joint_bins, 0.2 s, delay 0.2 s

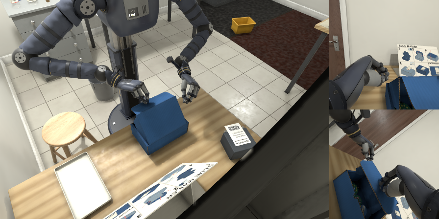R joints -4 64 -40 132 -35 -25 66, 427 -168 968, 61 17 -77, 57 58 58, 0, tips 15 42 124, 24 52 125, 6 51 125, -10 41 60, -21 40 55. L joints 27 34 -71 108 -43 -43 128, 514 -4 946, 48 -67 -57, -86 -22 -46, 0, tips 15 -44 124, 24 -52 125, 6 -52 125, -10 -40 65, -21 -39 58. Torso joints 789. Base. Camera 991 -485 1665, -52 39 -76, 59 81 1

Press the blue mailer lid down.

128 127 128 127 127 128 128 0 128 128 128 128 128 128 128 128 128 128 128 128 128 128 128 160 128 106 112 143 160 113 1 128 128 128 128 128 128 128 128 128 128 127 127 128 127 127 129 128 128 128
